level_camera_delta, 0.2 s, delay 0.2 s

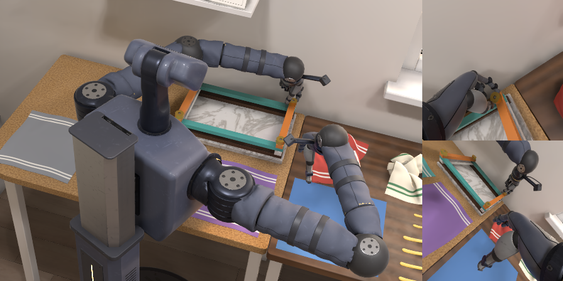R 360 1213 1206, 0 100 0, -4 0 100, 96, tips 15 -12 123, 21 106 124, 4 106 125, -13 107 122, -28 104 102. L 368 1276 1558, 0 100 0, -28 0 -96, 1, tips 0 -37 123, 29 -60 125, 7 -45 70, -10 -41 62, -22 -41 56. Base. Camera 2144, 5 69 72, 100 -8 0

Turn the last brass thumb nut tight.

R500500500 L500500499500500500512t505511501i495493500m500500500r500500499l500500500 B500500500
